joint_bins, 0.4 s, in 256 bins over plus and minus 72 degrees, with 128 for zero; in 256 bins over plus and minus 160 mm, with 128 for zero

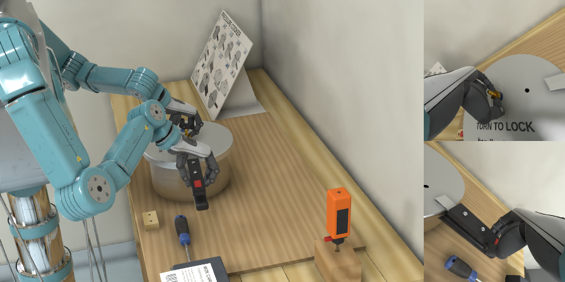R joints 15 28 -45 115 -2 -84 60, 401 -159 157, 0 0 -100, 98 -18 0, 27, tips 16 24 124, 21 66 126, 5 66 125. L joints 31 17 -60 97 -2 -87 73, 446 83 148, 0 0 -100, -96 -26 0, 6, tips 18 -31 107, 19 -61 108, 7 -44 63. Torso joints 479. Base. Camera 34 -1503 994, 26 85 -46, 94 -33 -7

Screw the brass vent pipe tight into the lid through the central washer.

128 128 128 128 128 128 128 31 129 127 129 128 127 127 128 128 128 145 152 114 127 182 182 57 0 128 128 128 128 128 127 128 128 128 128 128 128 128
